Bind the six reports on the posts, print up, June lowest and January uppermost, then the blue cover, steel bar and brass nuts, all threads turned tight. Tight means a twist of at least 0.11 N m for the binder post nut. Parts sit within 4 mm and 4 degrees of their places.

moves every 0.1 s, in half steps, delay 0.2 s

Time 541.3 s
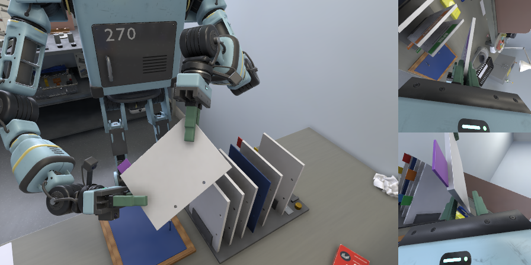C537 R476612334594471482467436431028e373601394 L495585353495574433469435431007e535587442

R500500500
hold
hold
hold
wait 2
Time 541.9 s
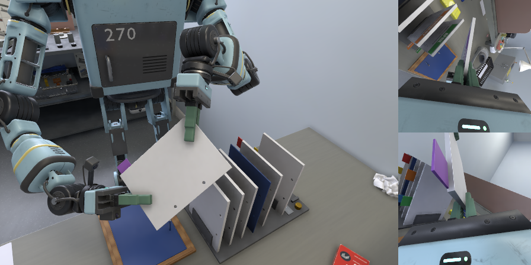C537 R476612334594471482467436431007e373601394 L495585353495574433469435431007e535587442

L500500500500500500537
hold
hold
hold
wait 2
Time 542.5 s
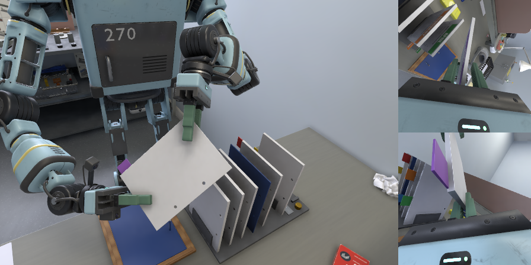C537 R476612334594472482468436431007e373601394 L495585353495574433469435431044e535587442

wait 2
R494504497 L500496504
R482516491 L502486512
R466532486 L501480520
R451546480 L501478520
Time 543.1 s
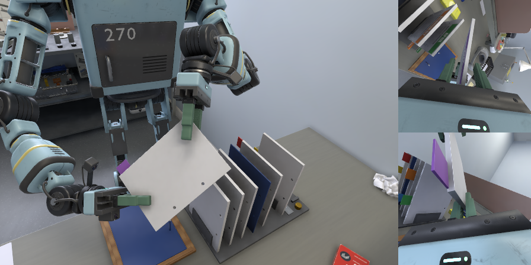C537 R474614333594472482468436431007e373601394 L496584354495574433469435431044e536587443

R441538486520496494500 L501482515
R435512505558486486500
R437494522585480481500e426488509 L494506505503500501500
R449490531591476480500 L480524508510502502500
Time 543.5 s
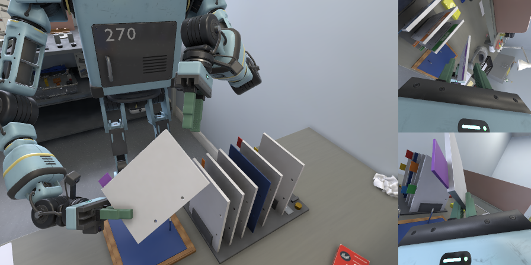C537 R462620331594470481468452418007e369601395 L496580357495574432469435431044e537586443

R463494533592478482500 L466540513516504505500
R473500534591484484500 L457556518521506510500
R481506537590490487500 L455566521521506510500
R490512541588492488500 L459576521523504506500
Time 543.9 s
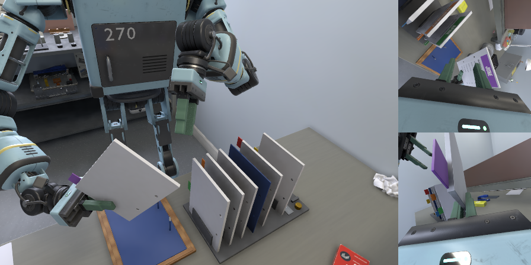C537 R453619338593473474480521404007e353598398 L489588360490580441469441425044e533589443

R499520546589494490500 L469578514520506503500
R508528550588492491500 L482576505514508502500
R515532555586492492500 L493566499510506502540
R518534556581492492500 L497552499505504502540
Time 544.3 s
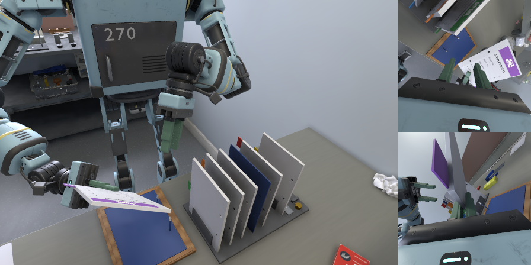C537 R453624347593487465488578439007e344596403 L482605363485587453467451419044e529593445

R516532553569492494500 L499538498503502501540e492516511
R510528542554496495500 L500530500502502499539
R508518528538500496500 L499522498
R507512521525500496500 L500518500
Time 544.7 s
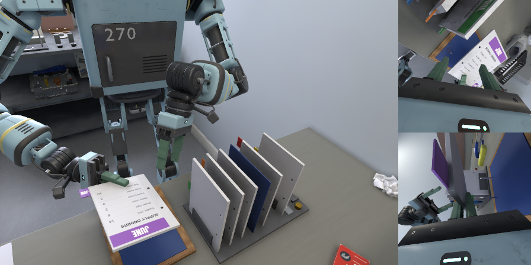C537 R456631358594501466494599488007e342595404 L482614362484589457466454418086e528596447

R506508515516500496500 L498514501502500499500
R503508510512502498500 L500510500
R503504505508502498500 L500506500
hold
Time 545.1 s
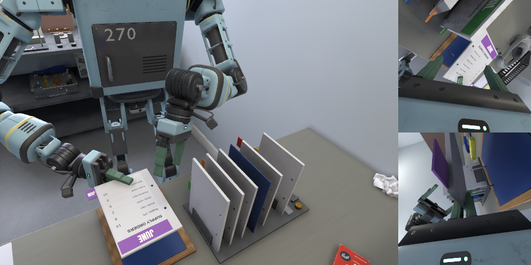C537 R457634362594505466496600504007e342597406 L482617362485589457465455418097e527597447

hold
hold
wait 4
R497508495497502499500 L478508509498500501500
R494518489 L459514517
